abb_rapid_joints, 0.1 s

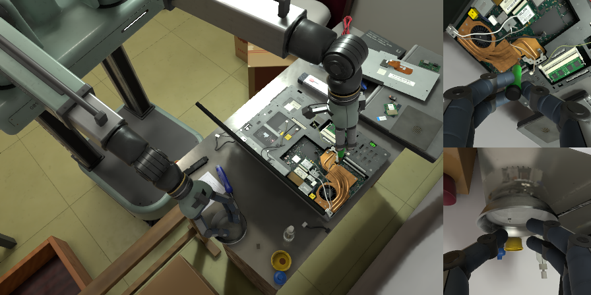R joints -3 69 73 9 -24 -103, 681 -124 36, 70 10 -71, -15 99 -1, 20, tips 0 -19 146, 12 18 147, -12 18 147. L joints 1 89 273 0 -77 -53, 796 179 140, 21 1 -98, -60 79 -12, 6, tips 0 11 146, 12 -11 146, -12 -13 146. Torso joints 636. Camera 864 -259 828, -36 32 -87, 78 62 -10
T_ROB_R: MoveAbsJ [-2.7,69.0,73.2,9.2,-24.3,-102.7], vmax, fine, tool0;
T_ROB_R: g_MoveTo 20.2;
T_ROB_R: Set_thumb [0.0,-19.1,145.6];
T_ROB_R: Set_index [11.5,18.3,147.1];
T_ROB_R: Set_middle [-11.5,18.1,147.1];
T_ROB_L: MoveAbsJ [0.6,89.5,273.2,-0.3,-77.1,-52.9], vmax, fine, tool0;
T_ROB_L: g_MoveTo 6.2;
T_ROB_L: Set_thumb [0.0,11.2,145.5];
T_ROB_L: Set_index [11.5,-11.2,146.0];
T_ROB_L: Set_middle [-11.5,-13.0,146.0];
Set_torso [636.1];

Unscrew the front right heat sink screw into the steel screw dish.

T_ROB_R: g_MoveTo 20.4;
T_ROB_R: Set_thumb [0.0,-19.5,145.6];
T_ROB_R: Set_index [11.5,18.7,147.1];
T_ROB_R: Set_middle [-11.5,18.2,147.1];
T_ROB_L: MoveAbsJ [0.4,89.4,274.2,-0.2,-77.3,-92.1], vmax, fine, tool0;
T_ROB_L: g_MoveTo 0.0;
T_ROB_L: Set_thumb [0.0,-3.7,138.7];
T_ROB_L: Set_index [11.5,0.6,141.2];
T_ROB_L: Set_middle [-11.5,0.7,140.3];
